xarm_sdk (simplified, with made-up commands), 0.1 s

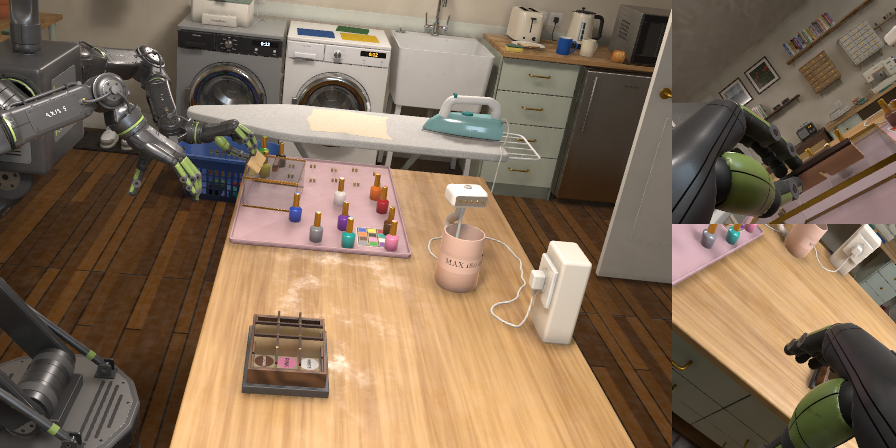R 387 -313 1057, 0 0 -100, 99 15 0, 96, tips 15 -12 123, 21 106 124, 4 106 125, -13 107 122, -28 104 102. L 510 227 962, 79 -7 -60, -60 5 -80, 4, tips 15 -37 125, 24 -55 126, 6 -57 126, -10 -40 66, -21 -39 60. Base. Camera 644 -1650 1626, 6 91 -41, 99 -2 11
right.set_servo_cartesian([386.7, -312.5, 1057.5, 179.7, -0.1, 98.4])
right.set_gripper_position(850)
right.move_thumb(15.0, -12.0, 123.1)
right.move_index(21.1, 105.7, 124.2)
right.move_middle(4.0, 106.3, 125.3)
right.move_ring(-12.5, 106.7, 121.6)
right.move_little(-28.1, 104.4, 102.2)
left.set_servo_cartesian([509.7, 227.2, 962.2, -127.1, -0.2, -94.8])
left.set_gripper_position(37)
left.move_thumb(15.3, -36.9, 124.8)
left.move_index(23.7, -55.3, 125.9)
left.move_middle(5.9, -56.9, 125.7)
left.move_ring(-9.9, -40.1, 65.8)
left.move_little(-21.5, -39.1, 59.6)
base.move(0.0, 0.0, 0.0)

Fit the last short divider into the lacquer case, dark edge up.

right.set_servo_cartesian([386.9, -312.6, 1057.4, 179.8, 0.0, 98.4])
right.move_thumb(14.9, -12.0, 123.1)
left.set_servo_cartesian([508.2, 227.2, 960.3, -127.2, -0.2, -94.9])
left.set_gripper_position(0)
left.move_thumb(15.3, -42.9, 124.8)
left.move_index(23.7, -50.1, 125.9)
left.move_middle(5.9, -50.9, 125.7)
left.move_ring(-10.3, -40.2, 65.9)
left.move_little(-21.1, -39.3, 59.6)
base.move(0.0, -0.1, 0.0)
